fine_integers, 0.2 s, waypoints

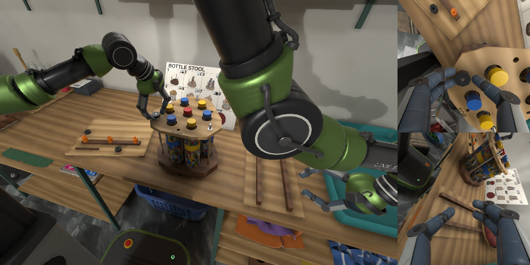R 232 -566 178, 41 74 -54, 63 19 75, 32, tips 0 -25 145, 12 24 147, -12 24 147. L 363 -66 241, 0 -1 -100, 82 -58 0, 29, tips 0 24 145, 12 -23 147, -12 -22 146. Base. Camera -124 -343 604, 74 18 -64, 24 -97 0
23154,-56568,17766,12984,24158,15070,3179,0,-2488,14539,1152,2435,14677,-1152,2367,14700,36298,-6608,24116,27870,14434,-82,2928,0,2366,14469,1152,-2320,14650,-1151,-2225,14584,0,0,0

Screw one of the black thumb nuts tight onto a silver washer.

23112,-56550,17809,12939,24208,15081,3142,0,-2445,14556,1151,2446,14672,-1152,2357,14705,36298,-6608,23916,25654,18097,-77,3303,0,2549,14568,1151,-2357,14646,-1152,-2474,14684,55,65,-1
